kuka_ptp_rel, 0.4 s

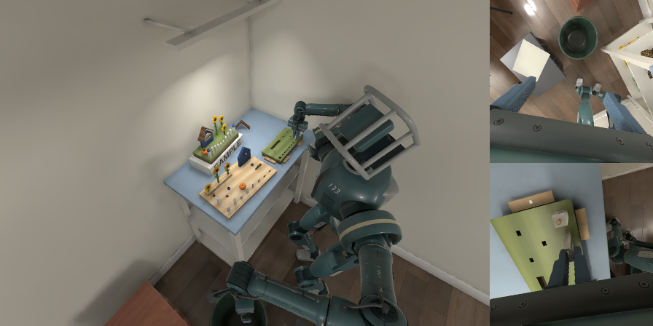R joints 95 143 -102 121 -98 85 -69, 89 -555 70, 1 0 -100, -74 67 0, 10. L joints -38 129 38 96 119 -81 28, 459 340 239, 0 0 -100, 0 -100 0, 110. Torso joints 408. Base. Camera 427 508 1060, 0 -66 -75, -100 7 -6

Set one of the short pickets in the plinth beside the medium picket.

R: PTP_REL {A1 -0.24, A2 0.04, A3 0.75, A4 0.13, A5 0.48, A6 0.43, A7 -0.01}
R: GRIP(14.9)
